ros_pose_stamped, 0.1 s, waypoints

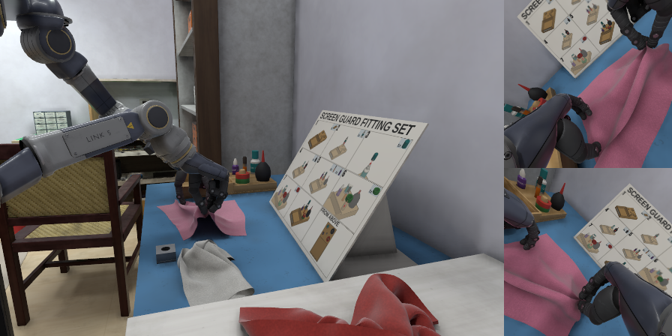R 461 -147 60, 5 1 -100, 98 20 5, 0, tips 15 29 124, 22 43 123, 7 44 124, -10 43 56, -22 41 51. L 442 45 15, 3 -1 -100, -98 22 -3, 51, tips 15 -14 124, 24 -79 125, 7 -79 125, -10 -40 66, -21 -39 59. Base. Camera 363 -831 310, 27 94 -23, 96 -27 0
right_pose: {position: {x: 0.4614, y: -0.1471, z: 0.0601}, orientation: {x: 0.633, y: 0.773, z: 0.021, w: 0.017}}
right_gripper: {position: 0.0000}
right_thumb: {thumb_x: 0.0155, thumb_y: 0.0293, thumb_z: 0.1238}
right_index: {index_x: 0.0225, index_y: 0.0431, index_z: 0.1230}
right_middle: {middle_x: 0.0068, middle_y: 0.0438, middle_z: 0.1239}
right_ring: {ring_x: -0.0101, ring_y: 0.0433, ring_z: 0.0559}
right_little: {little_x: -0.0217, little_y: 0.0415, little_z: 0.0510}
left_pose: {position: {x: 0.4419, y: 0.0450, z: 0.0153}, orientation: {x: -0.624, y: 0.781, z: -0.011, w: 0.008}}
left_gripper: {position: 0.0506}
left_thumb: {thumb_x: 0.0150, thumb_y: -0.0137, thumb_z: 0.1241}
left_index: {index_x: 0.0236, index_y: -0.0794, index_z: 0.1252}
left_middle: {middle_x: 0.0065, middle_y: -0.0792, middle_z: 0.1252}
left_ring: {ring_x: -0.0098, ring_y: -0.0403, ring_z: 0.0662}
left_little: {little_x: -0.0214, little_y: -0.0389, little_z: 0.0593}
base: {forward: 0.0000, left: 0.0000, turn_left: 0.000}

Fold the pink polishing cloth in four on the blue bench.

right_pose: {position: {x: 0.4612, y: -0.1462, z: 0.0596}, orientation: {x: 0.635, y: 0.772, z: 0.019, w: 0.015}}
right_thumb: {thumb_x: 0.0168, thumb_y: 0.0464, thumb_z: 0.1178}
right_index: {index_x: 0.0207, index_y: 0.0377, index_z: 0.1203}
right_middle: {middle_x: 0.0047, middle_y: 0.0380, middle_z: 0.1200}
right_ring: {ring_x: -0.0102, ring_y: 0.0436, ring_z: 0.0555}
right_little: {little_x: -0.0213, little_y: 0.0415, little_z: 0.0511}
left_pose: {position: {x: 0.4421, y: 0.0447, z: 0.0128}, orientation: {x: -0.624, y: 0.781, z: -0.015, w: 0.013}}
left_gripper: {position: 0.0503}
left_thumb: {thumb_x: 0.0152, thumb_y: -0.0142, thumb_z: 0.1241}
left_index: {index_x: 0.0236, index_y: -0.0785, index_z: 0.1252}
left_middle: {middle_x: 0.0065, middle_y: -0.0789, middle_z: 0.1251}
left_ring: {ring_x: -0.0098, ring_y: -0.0398, ring_z: 0.0660}
left_little: {little_x: -0.0209, little_y: -0.0390, little_z: 0.0590}
base: {forward: 0.0003, left: -0.0003, turn_left: 0.000}
